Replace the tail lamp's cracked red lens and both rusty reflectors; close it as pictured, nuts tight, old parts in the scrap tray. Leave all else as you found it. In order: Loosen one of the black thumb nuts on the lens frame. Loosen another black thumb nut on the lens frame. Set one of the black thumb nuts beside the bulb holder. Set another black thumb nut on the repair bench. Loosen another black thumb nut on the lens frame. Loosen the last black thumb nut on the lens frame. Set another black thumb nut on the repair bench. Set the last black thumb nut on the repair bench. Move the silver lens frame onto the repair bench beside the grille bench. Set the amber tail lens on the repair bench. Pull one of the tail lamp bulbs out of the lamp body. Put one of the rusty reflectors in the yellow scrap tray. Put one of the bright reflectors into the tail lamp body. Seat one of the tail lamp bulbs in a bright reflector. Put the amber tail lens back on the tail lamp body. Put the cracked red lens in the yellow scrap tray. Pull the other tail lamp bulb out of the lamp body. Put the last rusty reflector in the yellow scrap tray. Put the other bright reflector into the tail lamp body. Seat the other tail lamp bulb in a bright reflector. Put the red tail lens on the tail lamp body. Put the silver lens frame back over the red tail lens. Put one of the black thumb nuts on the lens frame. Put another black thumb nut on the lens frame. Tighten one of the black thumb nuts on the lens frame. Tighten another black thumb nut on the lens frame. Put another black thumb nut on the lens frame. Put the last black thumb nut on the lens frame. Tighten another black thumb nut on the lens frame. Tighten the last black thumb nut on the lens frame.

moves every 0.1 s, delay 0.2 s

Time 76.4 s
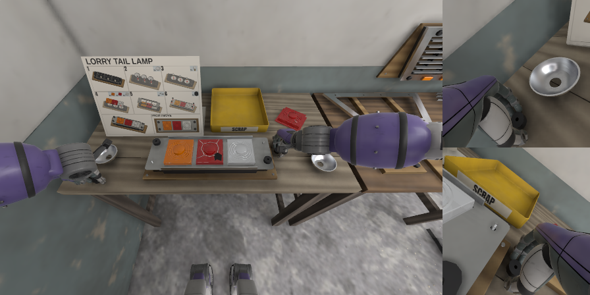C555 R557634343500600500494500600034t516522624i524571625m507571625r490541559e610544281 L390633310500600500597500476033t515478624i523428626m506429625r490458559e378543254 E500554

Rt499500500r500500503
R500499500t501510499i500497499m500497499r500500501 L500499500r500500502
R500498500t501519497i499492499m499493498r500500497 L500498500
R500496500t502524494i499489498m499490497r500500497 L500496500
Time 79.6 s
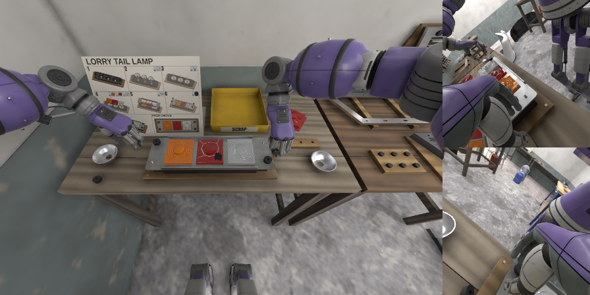C555 R546609330500600500504500400037t515521625i523573625m506573625r490540566e584536303 L425609332501600500404501530035t515479624i523427626m506428625r490460566e388541275 E500554

R495500493500548501500 L518501511501549501500e542500538
R495500493500549501500 L519501511501549501500e542497533
R495500493501547501500 L518500511501547501500e538497526
R494500492501548501500 L516501510501544501500e533497520
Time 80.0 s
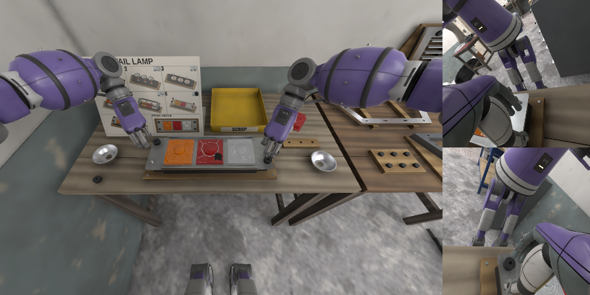C555 R543610327501600500435500424037t515521625i523573625m506573625r490540566e597537295 L433610337501600500450501587035t515479624i523427626m506428625r490460566e405543293 E500554

R494500492501547501500 L512502508500537501500e525497514
R495501493501543500500 L507502505500523501500
R495502494501536500500
R496500497501522501500 L500500501
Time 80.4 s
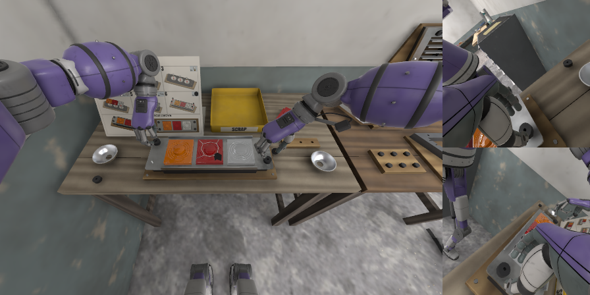C555 R541610325501600499403501477037t515521625i523573625m506573625r490540566e610535282 L439610341501600500507500600035t515479624i523427626m506428625r490460566e419542302 E500554

R498500498500508501500
hold
hold
R500508500t500502500i500499500m500498500 L500508500t500499501i500502500m500501501
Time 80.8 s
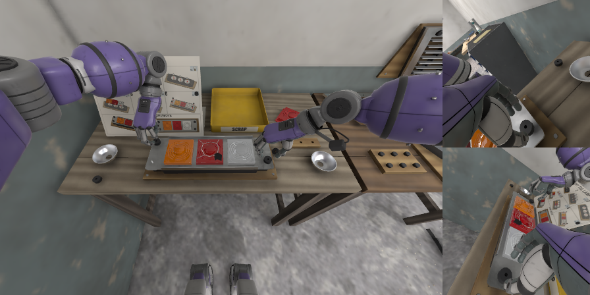C555 R539610323500600500402501521037t515521625i523573625m506573625r490540566e615532277 L441610341500600500520500598035t515479624i523427626m506428625r490460566e420541303 E500554

R500516499t500504499m500498499 L500517500t500497500m500501500
R500520499t501511498i500495499m500495498r500500498 L500520501500501500500t501490498i500506499m500505499r500500498
R500518500t500503500i500499500m500498500r500499500 L500518501t500499500i500501500m500501500r500500501
R500510500t501508498i500496499m500496499r500500499 L500510500r500500501
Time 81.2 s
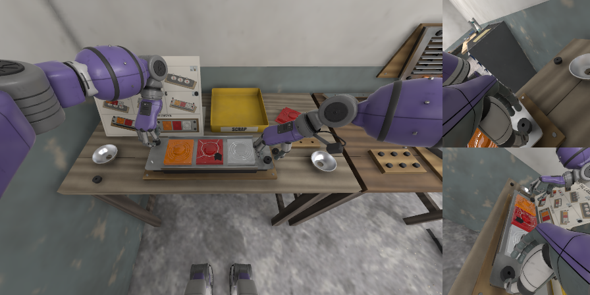C555 R539613323500600500402500521034t515523624i523572625m506571625r490540566e614534277 L441613341500600500520500598034t515478625i523429626m506428626r490460566e421543303 E500554

Rt500496501i500501501m500502501r500500501 Lt499505501r500500501
R499500500 L500500500t500502500
Rt500495501r500500501 Lt500501500
Rt500498500
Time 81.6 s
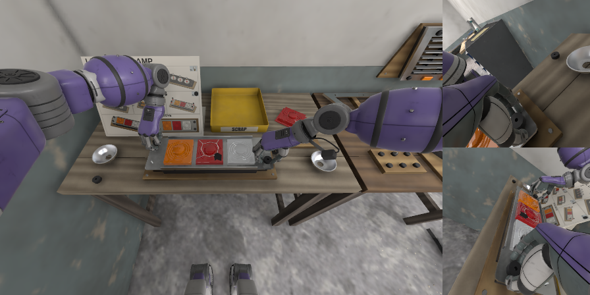C555 R540618323500600500402501521027t515526624i523569625m506568624r490540565e613536278 L441618341500600500520500598031t515476624i523430626m506430625r490460566e423546303 E500554

hold
Rt500506500i500494500m500495500 L500500500500499500500t500495500i500505500m500505500
R500500500500498501500 L500500500500498500500
R500500500500496501500i500493500m500495500 L500500500500497500500t500495500i500506500m500505500
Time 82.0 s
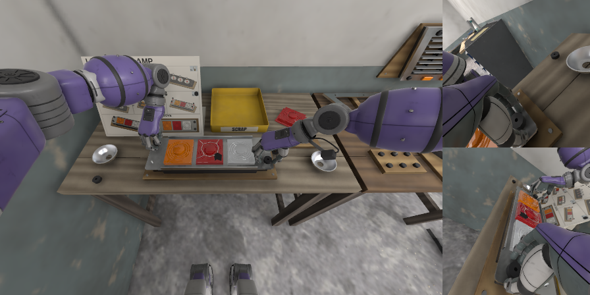C555 R539618323500600500402500521033t515522624i523570626m506571625r490540566e613536278 L441618341500600500520500598031t515477624i523430626m506430625r490460566e423546303 E500554

R500500500500495500500t500500499m500495500 L500500500500495500500t500496500i500505500m500505500
R499500501500491500500t500504499i500498499m500499500 L500500500500490500500t500497499i500502499m500502499
R499500501500485500500t500512497i500496498m500497498r500500498 L500500500500485500500t501490497i499505498m500504498r500500498
R500500501500473500500t501520495i499492497m500494497r500500497 L500501501500473500500t502482494i499508497m500507496r500500497
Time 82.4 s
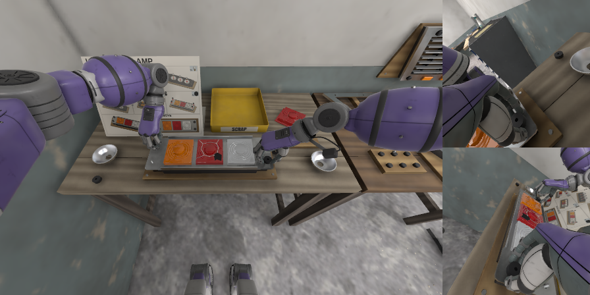C555 R539618323500600500401500514023t516525625i523563626m506564625r490540566e613536279 L441618341500600500514500599021t515473625i524436626m506436626r490460566e422547303 E500554

R500500500500457499500t501524493i499490497m500492497 L500500500500457500500t503485496i499507498m500506498r500500497e484502491
R499500501500446500500i498490497r500500497 L500500500500447500500i499508498m500507498r500500497
R498500501500443500500t500522493i498489497m499491497r500500497 L499500500500444500500t503483495i498509497r500500497
R498500500500442500500 L499500500500442499500t503481494i498510497m499508497r500500497e456500471
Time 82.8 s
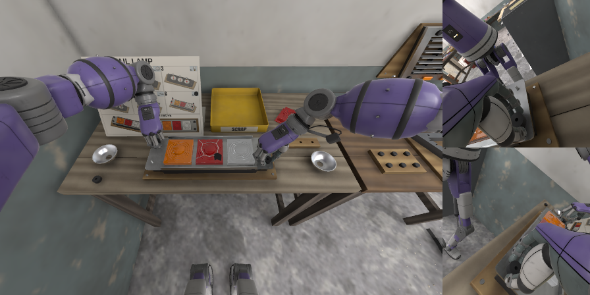C555 R540618323501600500406501465019t517529624i524562625m506563624r490540563e608540284 L441619342499600500463499593019t514471624i524436625m506437625r490460563e419548301 E500554

R498500501500441500500r500500497 L499499500500441499500t503479493i498511497m499509496r500500497
R498500501500441500500i498489496m500493497 L499499500500441499500r500499497
R498500501500442499500e462495523 L500500500500443499500r500499497e460492460
R498500501501445499500i498488496r500501498 L500499500501446499500
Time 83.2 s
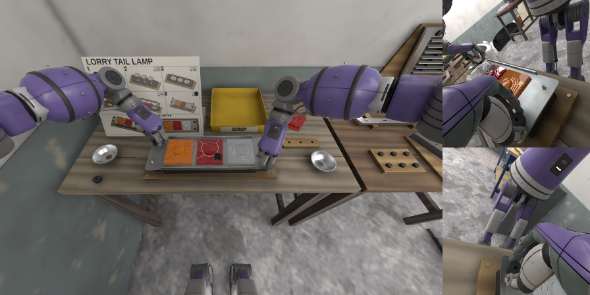C555 R540619323499600500466500406018t517529624i524562625m505562624r490540559e592542298 L440619342499600500406499533018t515470624i524436625m506437625r490460559e402548289 E500554

R498500501501454499500 L500499499501454499500
R498500500500459499500 L500500500500459500500r500499499e484484479
R498500500500463499500t498521493r500501499 L500500500500464500500
R498500500500468500500 L500500500501469500500
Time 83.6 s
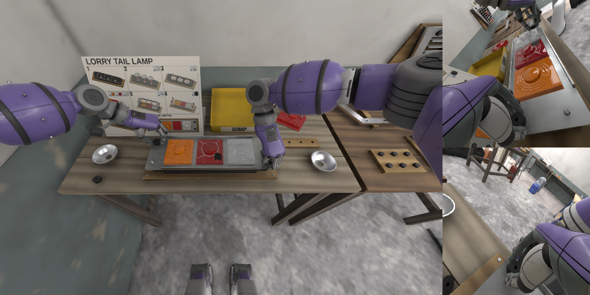C555 R540618323500600500540500408018t517530624i524563625m506563624r490541557e580540305 L440618342499600499409499458018t515470624i524437625m506437625r490459557e388545274 E500554

R498500500500471500500 L500499499501471500500e495489494
R498500500500472500500m500491496r500501499 L500500499500472499500
R498500500501470500500 L501500500499471499500
R498500500501467500500 L500500500499468500500
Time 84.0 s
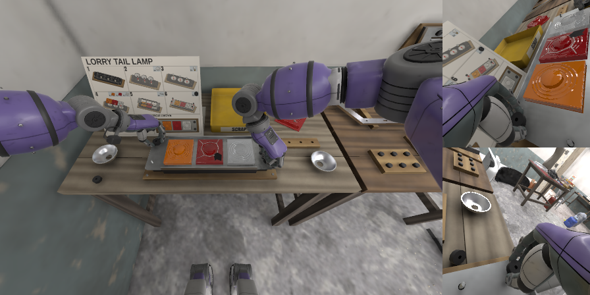C555 R540618323500600499574500432018t517530624i524563625m506563624r490542556e575538307 L440618342499600500434499425018t515470624i524437625m505438624r490458556e384539270 E500554

R498500500500465500500e497488501 L500500500500465501500
R498500500500461500500 L500500500501460501500
R499500500501454500500 L500500500500453500500
R499500500500445501500 L500500500500445500500e520515528
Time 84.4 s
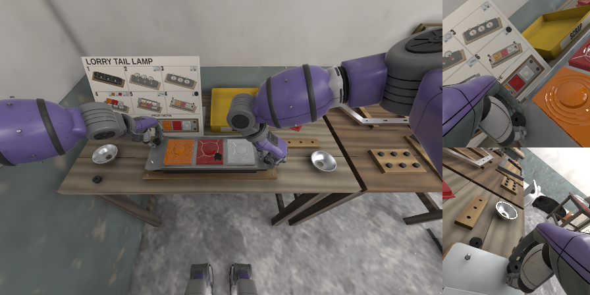C555 R540618323500600500597500474018t516530624i524563625m506564625r490543556e574535308 L441618342500600499475499403018t515471624i524437625m505437624r490458556e384541269 E500554

R499500500500442501500 L500500501500443501500
R499500499500442501500e532497486 L500500501500442501500e534516537
R499500499500443500500t503520493e545507477 L500500501499441501500
R499500499500441500500e555512467 L500500501499440501500
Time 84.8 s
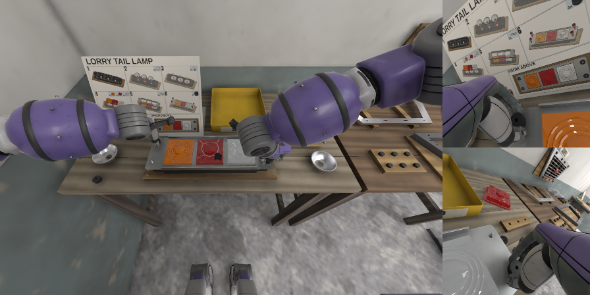C555 R540618323500600500582500558018t514530624i524562625m506564625r490543556e578528306 L441618342501600500557500418018t514471624i524437625m505438624r490458556e392548279 E500554

R499501499500442501500e560517456 L500500500499442501500t504478493i498510496m500507497r500499499
R499500499500442501500e561522445 L500500500498441501500e536506525
R500500500500441501500e548512447 L500500500498440500500e534489526
R500500501501448501500 L500500500498448501500e527480522
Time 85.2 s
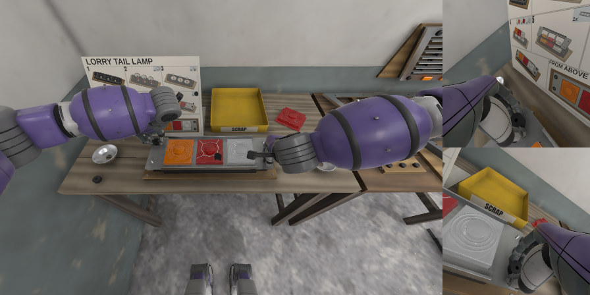C554 R539618323501600499508501600018t514530624i524562625m506564624r490543556e600533293 L441618342501600501600499493018t514471624i523438625m505438624r490457556e407554292 E500554

R499499501501469502500 L500500500498469500500
L500499500499488500500
R499499501500498501500
hold
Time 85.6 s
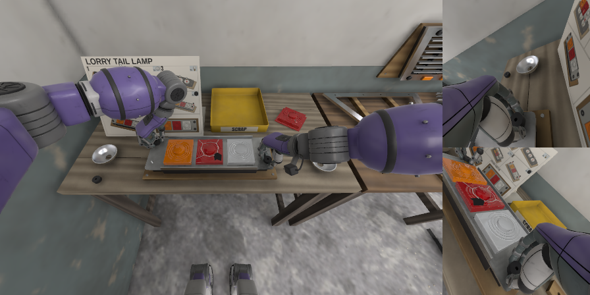C555 R539618322500600500450500587018t514529624i524561625m506563624r490543556e613533278 L441618342500600501586500551018t514470624i523437625m505437625r490457555e417549300 E500554

Rt504522493m500492497
R499500501500501500500t503516496i499492497m500494498 Lt503485496i499508498m500506498
R499500501500502500500t501505499i500498499m500498499 L499500499499501499500t501496499i500502499m500502499e501494501
R499500501500503500500t500499500i500501500m500501500e501505498 L499500499499503499500t500501500i500499500m500499500e500492501
R499500501499505501500t500499500i500502500m500502500e501508498 L499500499499505500500t500501500i500499500m500498500e500493501
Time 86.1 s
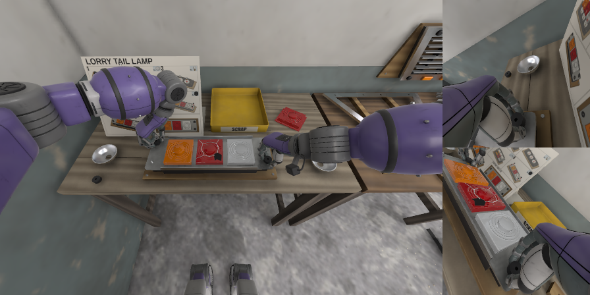C555 R539618322500600500449500586018t515529624i524561625m506563624r490543556e614533278 L441618342499600501586500551018t514470624i523437625m505437625r490457555e418549300 E500554

R500500500499508501500t500499499i500502500m500502500 L500500499499507500500t500501500i500498500m500498500
R500500500500513500500t500499500i500503500m500503500e500515499 L500500499499512500500t500501500i500497500m500497500
R500501500500521500500t501496499i500507500m500505500r500499502 L500501499499521500500t500504500i500495500m500496500r500501502e493492498
R500501500500538500500t501497500r500499505 L500501499499537500500t501504500m501496500r500502506
